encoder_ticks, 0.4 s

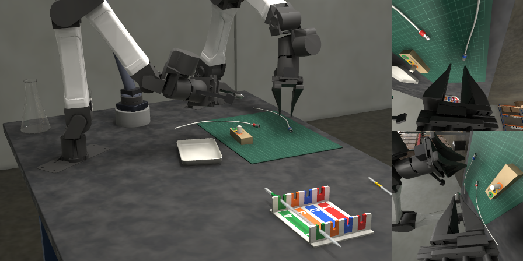R joints 40 -2 149 -35 55 -112, 337 20 121, 21 93 -30, 9 -33 -94, 11. L joints 21 21 94 51 76 -37, 418 150 53, 14 -31 -94, 87 50 -4, 28. Camera 1194 -1382 581, -54 78 -32, 82 57 -2
2507,2021,3748,1647,2674,771,11,2283,2285,3118,2627,2915,1624,28

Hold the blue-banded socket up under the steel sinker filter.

2507,2021,3748,1647,2673,771,8,2284,2302,3110,2600,2971,1714,28
